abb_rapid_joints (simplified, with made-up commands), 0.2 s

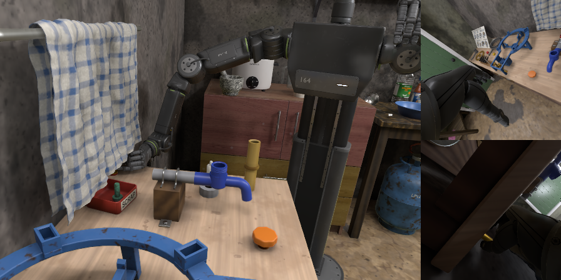R joints 56 60 -123 63 -82 -62 96, 549 -504 874, 86 -52 -4, 52 86 0, 18, tips 12 18 104, 12 61 106, 5 36 62, -9 34 55, -18 33 50. L joints -10 135 46 125 109 -66 64, 411 166 1307, 0 0 -100, -100 0 0, 81, tips 13 10 103, 18 -89 104, 3 -89 105, -11 -90 102, -24 -88 86. Torso joints 801. Base. Camera 1178 146 1315, -82 -43 -36, -49 87 6
T_ROB_R: MoveAbsJ [55.9,59.7,-122.6,62.8,-81.5,-61.5,95.6], v10, fine, tool0;
T_ROB_R: g_MoveTo 18.1;
T_ROB_R: Set_thumb [12.2,17.9,104.2];
T_ROB_R: Set_index [12.4,60.8,105.6];
T_ROB_R: Set_middle [5.2,36.3,62.1];
T_ROB_R: Set_ring [-8.5,34.0,55.3];
T_ROB_R: Set_little [-17.6,33.3,49.8];
T_ROB_L: MoveAbsJ [-10.4,135.3,46.2,124.6,109.3,-65.8,64.3], v10, fine, tool0;
T_ROB_L: g_MoveTo 80.6;
T_ROB_L: Set_thumb [12.6,10.3,103.3];
T_ROB_L: Set_index [17.8,-89.0,104.3];
T_ROB_L: Set_middle [3.3,-89.5,105.3];
T_ROB_L: Set_ring [-10.6,-90.1,102.1];
T_ROB_L: Set_little [-23.7,-87.9,85.8];
Set_torso [801.1];
Set_base [0.0,0.0,0.0];

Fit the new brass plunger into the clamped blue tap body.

T_ROB_R: MoveAbsJ [55.8,58.0,-122.4,58.8,-81.9,-60.4,98.3], v80, fine, tool0;
T_ROB_R: g_MoveTo 18.2;
T_ROB_R: Set_thumb [12.4,17.6,104.2];
T_ROB_R: Set_index [12.2,60.8,105.5];
T_ROB_R: Set_middle [5.1,35.5,61.6];
T_ROB_R: Set_ring [-8.6,34.0,55.1];
T_ROB_R: Set_little [-17.7,33.3,49.4];
Set_base [0.1,0.0,0.0];
